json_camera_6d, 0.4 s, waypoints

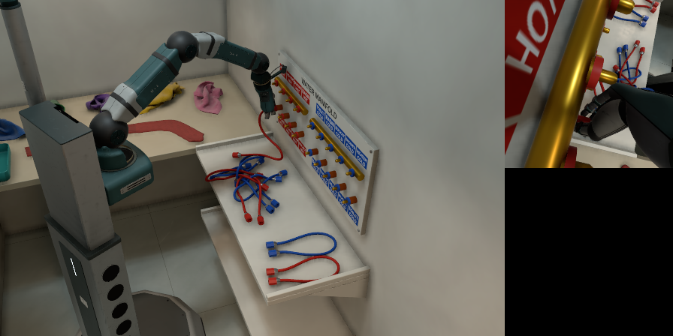R 77 -236 2072, 18 15 97, 1 99 -15, 17, tips 22 30 125, 22 61 127, 1 62 127. Base. Camera 2046, 0 -81 -59
{"arm": {"position": [0.077, -0.236, 2.072], "rotation": [0.984, -0.038, -0.175, 0.011, 0.988, -0.153], "gripper": 0.017, "thumb": [0.022, 0.030, 0.125], "index": [0.022, 0.061, 0.127], "middle": [0.001, 0.062, 0.127]}, "base": [0.000, 0.000, 0.000]}

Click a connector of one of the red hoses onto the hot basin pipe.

{"arm": {"position": [0.074, -0.235, 2.070], "rotation": [0.981, -0.074, -0.178, 0.051, 0.990, -0.130], "gripper": 0.000, "thumb": [0.003, 0.062, 0.115], "index": [0.020, 0.048, 0.123], "middle": [0.005, 0.042, 0.117]}, "base": [0.000, 0.000, -0.001]}
